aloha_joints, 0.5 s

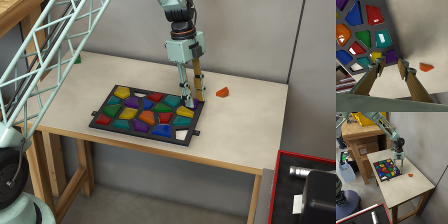R joints 14 53 87 -21 47 119, 843 -298 897, -13 -24 -96, 89 -46 -1, 48. Torso joints 161. Camera -609 -572 1935, 77 20 -60, 27 -96 2
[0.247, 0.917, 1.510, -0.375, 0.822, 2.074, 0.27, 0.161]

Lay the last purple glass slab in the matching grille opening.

[0.245, 0.920, 1.515, -0.381, 0.812, 2.083, 0.36, 0.161]
